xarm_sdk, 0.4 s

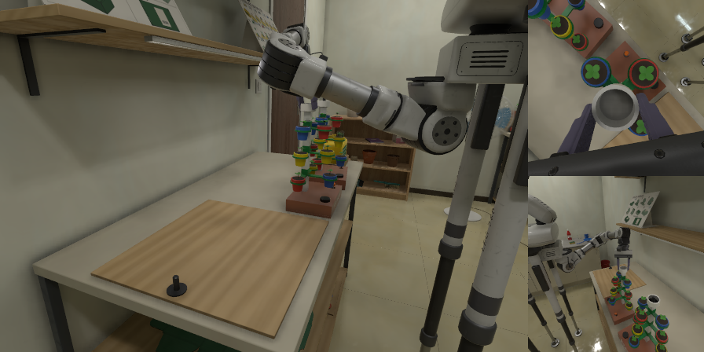R 597 -274 362, -14 -24 -96, -87 50 0, 53. Base. Camera 329 758 434, 37 -88 -30, -92 -39 1
arm.set_servo_cartesian([597.0, -274.5, 361.8, 179.9, -16.1, -119.9])
arm.set_gripper_position(409)
base.move(0.0, 0.0, 0.0)

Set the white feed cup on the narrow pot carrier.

arm.set_servo_cartesian([596.4, -274.2, 358.5, 179.9, -16.1, -119.9])
arm.set_gripper_position(494)
base.move(-0.2, -0.2, 0.0)
